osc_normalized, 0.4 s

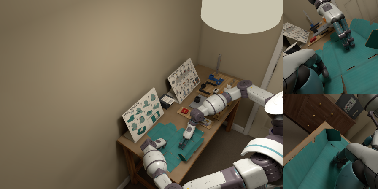R 595 53 10, 10 3 -99, -6 100 2, 119, tips 21 -13 151, 30 130 153, 6 129 155. L 695 253 10, 2 -11 -99, -13 99 -11, 27, tips 24 -25 133, 25 -92 135, 8 -54 93. Base. Camera 35 973 1493, 56 -49 -66, -71 -70 -8

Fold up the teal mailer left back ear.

[0.000, 0.000, 0.000, 0.000, 0.000, 0.000, -0.79, 0.010, 0.002, 0.006, 0.000, 0.000, 0.000, 0.003, 0.009, 0.002, -0.005, 0.109, -0.083, 0.000, 0.000, 0.000, 0.57, -0.001, 0.016, 0.014, 0.000, 0.000, 0.000, 0.000, 0.000, 0.000, 0.000, 0.000, -0.001]
